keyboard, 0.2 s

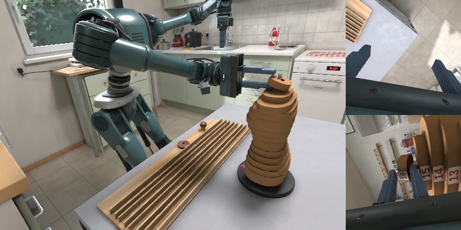R 226 131 464, 78 0 -63, 0 100 0, 24. L 238 90 1001, 0 100 0, 28 0 96, 110. Base. Camera 433, -3 41 91, 100 8 0

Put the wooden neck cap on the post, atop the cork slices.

R> f1 z6
